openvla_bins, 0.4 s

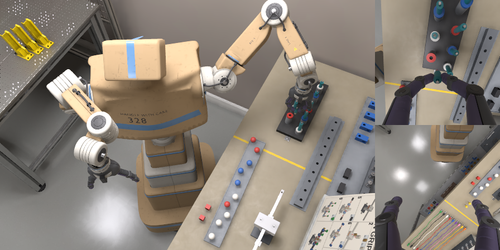R -237 184 1196, 8 49 87, 99 -15 -1, 126, tips 0 -74 146, 0 74 147. L 453 -66 1551, 9 50 86, 95 21 -22, 8, tips 0 13 145, 0 -12 146. Base. Camera 2365, -8 -49 -87

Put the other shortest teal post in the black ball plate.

129 128 128 128 128 128 255 128 128 128 128 128 128 124 131 162 128 128 128 0 128 128 128 128 128 128 128 128 128
